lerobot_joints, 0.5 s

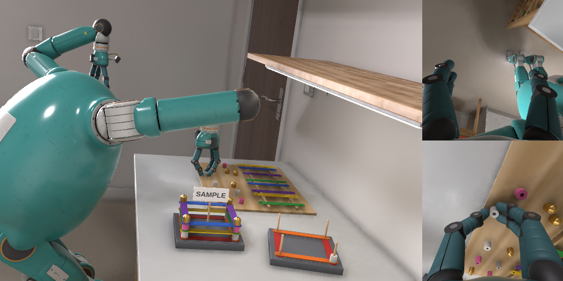R joints 125 59 -91 111 99 -77 78, 469 -98 27, 0 0 -100, 100 -2 0, 10, tips 0 -14 145, 12 14 147, -12 14 146. L joints 140 127 -69 130 -52 116 -48, 264 390 236, 0 -1 -100, 0 -100 1, 126, tips 0 75 145, 12 -74 147, -12 -74 147. Torso joints 353. Base. Camera -433 -1338 537, 58 78 -25, 82 -57 11
{"right_j1.pos": 125.0, "right_j2.pos": 59.4, "right_j3.pos": -91.1, "right_j4.pos": 111.5, "right_j5.pos": 99.3, "right_j6.pos": -76.5, "right_j7.pos": 78.1, "right_grip.pos": 8, "right_thumb_x.pos": 0.0, "right_thumb_y.pos": -14.0, "right_thumb_z.pos": 145.4, "right_index_x.pos": 11.5, "right_index_y.pos": 13.6, "right_index_z.pos": 146.8, "right_middle_x.pos": -11.5, "right_middle_y.pos": 13.6, "right_middle_z.pos": 146.4, "left_j1.pos": 139.9, "left_j2.pos": 127.3, "left_j3.pos": -69.4, "left_j4.pos": 130.4, "left_j5.pos": -52.1, "left_j6.pos": 115.8, "left_j7.pos": -48.0, "left_grip.pos": 100, "left_thumb_x.pos": 0.0, "left_thumb_y.pos": 75.1, "left_thumb_z.pos": 145.4, "left_index_x.pos": 11.5, "left_index_y.pos": -74.0, "left_index_z.pos": 146.6, "left_middle_x.pos": -11.5, "left_middle_y.pos": -74.0, "left_middle_z.pos": 146.6, "t1.pos": 352.6, "forward.pos": 0.0, "left.pos": 0.0, "turn_left.pos": 0.0}

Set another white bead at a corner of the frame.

{"right_j1.pos": 125.0, "right_j2.pos": 59.4, "right_j3.pos": -91.1, "right_j4.pos": 111.4, "right_j5.pos": 99.3, "right_j6.pos": -76.5, "right_j7.pos": 78.1, "right_grip.pos": 0, "right_thumb_x.pos": 0.0, "right_thumb_y.pos": -6.0, "right_thumb_z.pos": 143.2, "right_index_x.pos": 11.5, "right_index_y.pos": 6.1, "right_index_z.pos": 145.0, "right_middle_x.pos": -11.5, "right_middle_y.pos": 7.4, "right_middle_z.pos": 145.1, "left_j1.pos": 139.9, "left_j2.pos": 127.3, "left_j3.pos": -69.4, "left_j4.pos": 130.4, "left_j5.pos": -52.1, "left_j6.pos": 115.8, "left_j7.pos": -48.0, "left_grip.pos": 100, "left_thumb_x.pos": 0.0, "left_thumb_y.pos": 75.1, "left_thumb_z.pos": 145.4, "left_index_x.pos": 11.5, "left_index_y.pos": -74.0, "left_index_z.pos": 146.6, "left_middle_x.pos": -11.5, "left_middle_y.pos": -74.0, "left_middle_z.pos": 146.6, "t1.pos": 352.6, "forward.pos": 0.0, "left.pos": 0.0, "turn_left.pos": 0.0}
